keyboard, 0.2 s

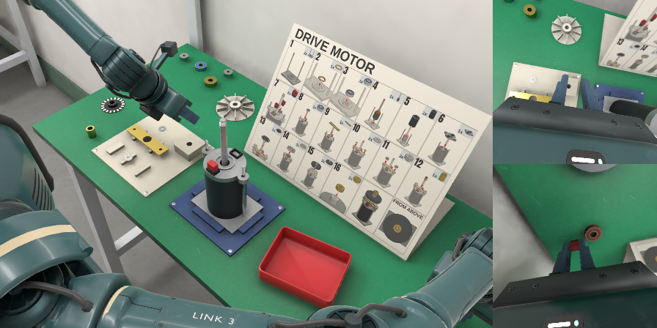R 349 749 379, 14 98 15, -72 0 69, 17. L -124 672 782, 42 82 39, 70 -1 -72, 26. Base. Camera 1587, 0 73 69, 100 0 0

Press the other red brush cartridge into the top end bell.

R> a23 r12 w17 q11 x16
